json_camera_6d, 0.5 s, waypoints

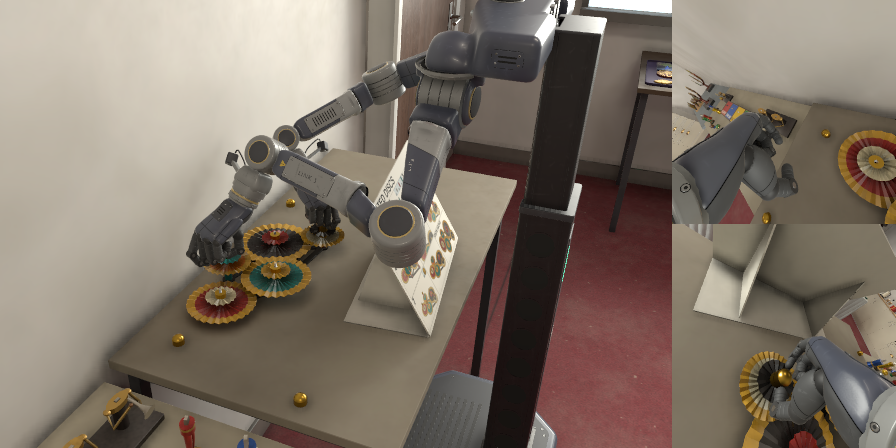R -36 7 1715, 0 86 50, 70 36 -62, 18, tips 17 23 106, 17 70 108, 7 44 74, -10 40 66, -21 39 60. L -229 77 1320, 1 86 50, 83 -28 48, 19, tips 16 -23 107, 17 -71 108, 6 -43 74, -10 -40 66, -21 -39 59. Base. Camera 1735, 0 -86 -50
{"right": {"position": [-0.036, 0.007, 1.715], "rotation": [0.719, -0.347, 0.603, 0.695, 0.363, -0.620], "gripper": 0.018, "thumb": [0.017, 0.023, 0.106], "index": [0.017, 0.070, 0.108], "middle": [0.007, 0.044, 0.074], "ring": [-0.010, 0.040, 0.066], "little": [-0.021, 0.039, 0.060]}, "left": {"position": [-0.229, 0.077, 1.320], "rotation": [-0.557, -0.414, 0.719, 0.830, -0.285, 0.479], "gripper": 0.019, "thumb": [0.016, -0.023, 0.107], "index": [0.017, -0.071, 0.108], "middle": [0.006, -0.043, 0.074], "ring": [-0.010, -0.040, 0.066], "little": [-0.021, -0.039, 0.059]}, "base": [0.000, 0.000, 0.000]}

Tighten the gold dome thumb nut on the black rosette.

{"right": {"position": [-0.037, 0.007, 1.715], "rotation": [0.744, -0.336, 0.578, 0.668, 0.375, -0.643], "gripper": 0.000, "thumb": [0.018, 0.032, 0.104], "index": [0.018, 0.060, 0.105], "middle": [0.007, 0.044, 0.071], "ring": [-0.010, 0.040, 0.063], "little": [-0.020, 0.039, 0.056]}, "left": {"position": [-0.228, 0.077, 1.320], "rotation": [-0.558, -0.414, 0.719, 0.830, -0.284, 0.480], "gripper": 0.020, "thumb": [0.016, -0.023, 0.107], "index": [0.017, -0.072, 0.108], "middle": [0.006, -0.044, 0.073], "ring": [-0.010, -0.040, 0.066], "little": [-0.021, -0.039, 0.059]}, "base": [0.000, 0.000, 0.000]}
